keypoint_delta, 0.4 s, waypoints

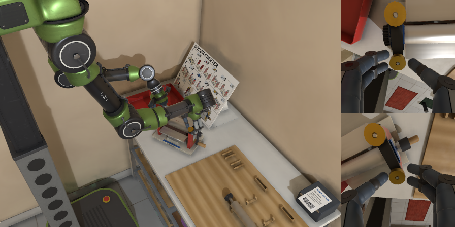R 92 1072 1029, 0 100 -1, 63 -1 -77, 30, tips 0 -25 144, 12 23 146, -12 21 145. L -59 1073 1122, -2 100 1, 77 2 -64, 31, tips 0 25 145, 12 -22 146, -12 -23 146. Base. Camera 1223, 0 69 73, 100 0 0

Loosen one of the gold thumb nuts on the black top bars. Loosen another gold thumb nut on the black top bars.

R499500500551500514449501490t500499501i500498501m500500501 L500499499454500477551501521t500499500i500500500m500502500 B500500500
